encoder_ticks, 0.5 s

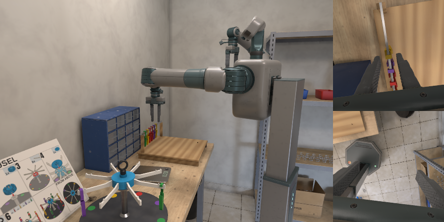R joints 135 68 -86 126 -46 114 -111, 337 -354 548, 0 0 -100, 0 -100 0, 128. L joints 92 17 -101 75 94 -80 -11, 700 66 201, 0 0 -100, -93 -36 0, 36. Torso joints 896. Base. Camera -336 1221 571, 62 -76 -19, -78 -63 0
3584,2817,1075,3485,1526,3346,790,128,3093,2238,894,2901,3122,1141,1920,36,896,0,0,2048

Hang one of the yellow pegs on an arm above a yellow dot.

3584,2818,1075,3486,1527,3346,790,128,3070,2235,890,2894,3104,1158,1919,36,896,0,0,2048
